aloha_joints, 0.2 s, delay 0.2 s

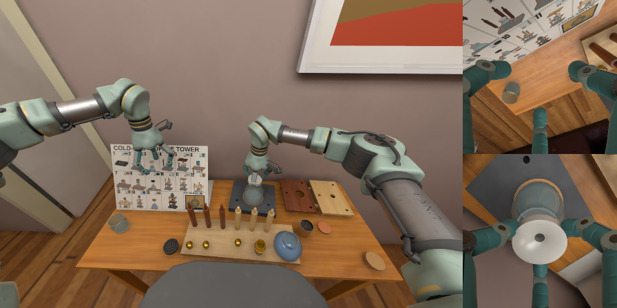R joints 90 19 -96 80 -120 101 104, 560 -76 154, 0 0 -100, -27 96 0, 50, tips 0 -33 146, 29 17 146, -28 17 146. L joints 107 48 -100 95 -115 112 -80, 518 290 269, 0 0 -100, 1 -100 0, 69, tips 0 42 146, 37 -22 146, -37 -21 147. Torso joints 358. Base. Camera 113 5 645, 78 3 -62, 4 -100 0
[1.861, 0.838, -1.741, 1.652, -2.014, 1.948, -1.396, 0.49, 0.000, 0.042, 0.146, 0.037, -0.022, 0.146, -0.037, -0.021, 0.147, 1.575, 0.326, -1.675, 1.398, -2.100, 1.767, 1.817, 0.35, 0.000, -0.033, 0.146, 0.029, 0.017, 0.146, -0.028, 0.017, 0.146, 0.358, 0.000, 0.000, 0.000]

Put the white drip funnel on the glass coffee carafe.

[1.861, 0.838, -1.741, 1.652, -2.014, 1.948, -1.396, 0.49, 0.000, 0.043, 0.146, 0.037, -0.021, 0.146, -0.037, -0.021, 0.147, 1.555, 0.329, -1.679, 1.394, -2.109, 1.750, 1.820, 0.25, 0.000, -0.023, 0.143, 0.016, 0.009, 0.141, -0.016, 0.009, 0.141, 0.358, 0.000, 0.000, 0.000]
